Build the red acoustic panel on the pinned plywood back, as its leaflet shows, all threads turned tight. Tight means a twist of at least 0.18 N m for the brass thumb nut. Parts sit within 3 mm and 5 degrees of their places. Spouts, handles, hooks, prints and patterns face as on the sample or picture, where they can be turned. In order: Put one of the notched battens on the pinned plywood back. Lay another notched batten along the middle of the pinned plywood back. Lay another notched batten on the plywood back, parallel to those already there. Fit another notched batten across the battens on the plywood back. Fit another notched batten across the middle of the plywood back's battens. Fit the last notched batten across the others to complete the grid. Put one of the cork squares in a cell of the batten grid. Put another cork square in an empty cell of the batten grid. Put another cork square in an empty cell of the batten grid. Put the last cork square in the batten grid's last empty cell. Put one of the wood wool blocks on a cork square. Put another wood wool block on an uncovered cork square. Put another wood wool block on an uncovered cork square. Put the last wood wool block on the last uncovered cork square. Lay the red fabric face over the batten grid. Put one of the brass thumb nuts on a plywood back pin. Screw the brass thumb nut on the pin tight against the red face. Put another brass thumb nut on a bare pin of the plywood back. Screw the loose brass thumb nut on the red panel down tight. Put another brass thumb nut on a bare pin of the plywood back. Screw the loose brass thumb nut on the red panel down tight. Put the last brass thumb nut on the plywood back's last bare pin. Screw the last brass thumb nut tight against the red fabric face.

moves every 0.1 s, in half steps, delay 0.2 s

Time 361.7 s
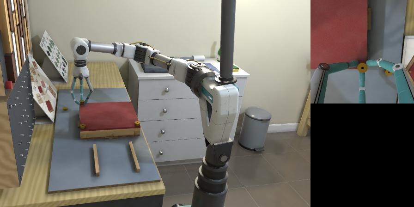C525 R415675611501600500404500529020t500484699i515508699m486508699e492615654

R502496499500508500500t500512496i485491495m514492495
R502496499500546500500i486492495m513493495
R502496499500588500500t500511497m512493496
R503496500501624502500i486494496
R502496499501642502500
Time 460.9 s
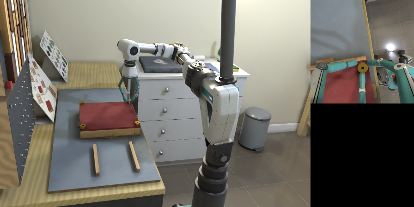C525 R476676626500600500589500455027t500479700i517510700m484509699e544620681

Ri501500500m504498500
Rt500508498i490495497m508495497
Rt500515495i480489493m517490493
Rt500519493i473485489m524486489
Rt500513495i478488491m521488491
R502498499500502500500t500509497i482490493m517491493
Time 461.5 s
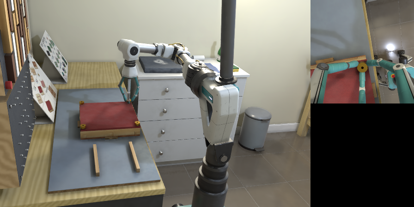C525 R476676626500600500589500455020t500484698i515509699m487508699e544620681

R503498497500512500500
R505498496500522500500
R506498495501530502500
R508498494501538502500
R506496495500552500500
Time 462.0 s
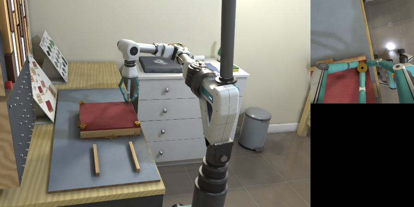C525 R476676626500600500586500449020t500483698i515508699m487508699e544619681

R506496495500568500500t500511497i482492494m514490495
R505496496500578500500t500514496i479492493m515488494
R503496497500584500500t500516495i476493491m516486492
R502498496500588500500t500519494i473493490m517483491
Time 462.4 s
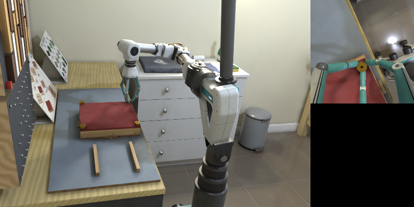C525 R476676625500600500569500427019t500482698i516505699m490509698e544619681

R502498496500584500500t500518494i472495490m515480491
R503498495500564500500i470497490m512477491
R501496494t500519493i473501491m512475491
Ri475503491m511473490
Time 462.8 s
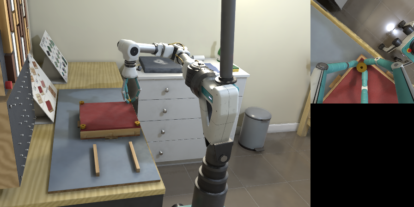C525 R477676625500600500531500405018t500482698i514500698m492512698e544619681

Rt500519494i474505492m510471491
Rt500518494m510470490
Ri475506492
Rt500514496i484499495m512482493
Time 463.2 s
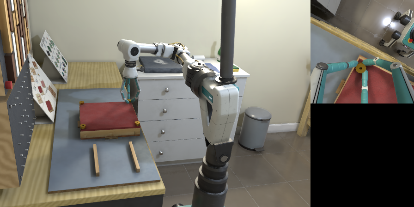C525 R477676625500600500520500402018t500481698i513500698m493512698e544619681

Rt500505499i493502499m503492499
Rt500499500i500501500m499500500
Ri500501500m498500500
Rt500499500i500502500m498501500
Rt500499500i500502500m497501500
Rt500495500i504506500m493502500
